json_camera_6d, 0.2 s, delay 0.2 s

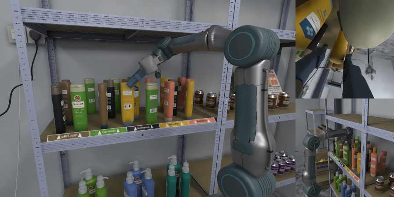R -85 -66 774, -72 70 4, 15 22 -96, 53. Base. Camera 1333, 1 -98 -22
{"arm": {"position": [-0.085, -0.066, 0.774], "rotation": [0.680, 0.685, 0.263, 0.153, 0.218, -0.964], "gripper": 0.053}, "base": [0.000, 0.000, 0.000]}

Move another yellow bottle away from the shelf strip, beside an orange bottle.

{"arm": {"position": [-0.098, -0.053, 0.780], "rotation": [0.719, 0.646, 0.256, 0.148, 0.217, -0.965], "gripper": 0.053}, "base": [0.000, 0.000, 0.000]}
